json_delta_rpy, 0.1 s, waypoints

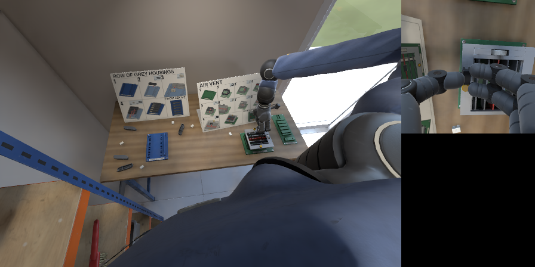R 439 -598 928, -12 -13 -98, -93 35 7, 5, tips 0 -16 159, 15 11 160, -15 11 160. Camera 116 -43 1720, 47 -24 -85, -47 -88 0

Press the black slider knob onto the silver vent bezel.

{"arm": {"position": {"x": 0.6, "y": 0.8, "z": 0.2}, "rotation": {"roll": 0.3, "pitch": -0.2, "yaw": 0.8}, "grip": 0.00, "thumb": {"thumb_x": 0.0, "thumb_y": 2.9, "thumb_z": -2.0}, "index": {"index_x": 0.0, "index_y": -2.4, "index_z": -1.2}, "middle": {"middle_x": 0.0, "middle_y": -2.9, "middle_z": -1.1}}}
